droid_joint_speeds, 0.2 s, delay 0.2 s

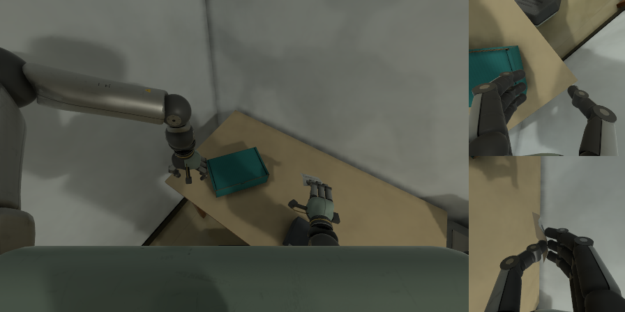R joints -36 37 -40 134 67 -19 7, 374 -291 180, 89 -26 -36, 35 -12 93, 0, tips 0 -8 144, 23 6 145, 0 7 146, -23 4 146. L joints 98 31 -118 116 -71 -6 93, 432 170 175, 1 10 -100, -16 98 9, 69, tips 0 45 145, 23 -43 146, 0 -42 146, -23 -43 147. Torso joints 822. Base. Head 0 57. Camera 121 2 776, 54 0 -84, 0 -100 0

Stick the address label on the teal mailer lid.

[0.23, 0.82, 0.03, -0.03, -0.92, 0.02, 0.72, 1.00, 0.000, 0.000, 0.000, 0.000, 0.000, 0.000, 0.000, 0.000, 0.000, 0.000, 0.000, 0.000, -0.20, -0.43, 0.07, -0.63, 0.01, 0.12, 0.11, 0.45, 0.000, 0.000, 0.000, 0.000, 0.000, 0.000, 0.000, 0.000, 0.000, 0.000, 0.000, 0.000, 0.000, 0.000, 0.000, 0.00, 0.00, 0.00]
